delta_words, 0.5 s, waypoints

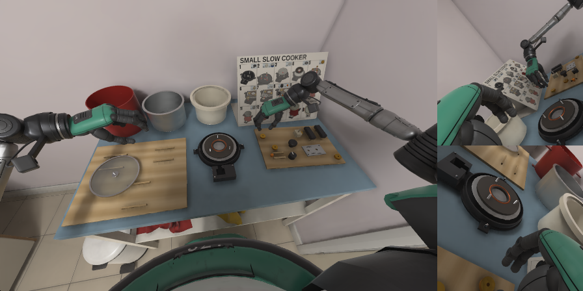R 205 442 450, -1 100 0, -100 -1 2, 31, tips 15 25 124, 24 71 125, 6 71 125, -10 40 66, -21 39 60. L -236 315 290, 51 81 28, -72 58 -38, 46, tips 15 -16 125, 24 -77 125, 6 -77 125, -10 -40 66, -21 -39 60. Base. Head -9 48. Camera 513, 1 79 62, 100 -1 0

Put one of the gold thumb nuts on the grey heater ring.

R right 2 down 46 near 4 tipaway 0 open 2t500498500i500500500m500500500r500500500l499500500 L down 1 away 1t500501500i500501500m500501500r500500500l500500500 B500500500
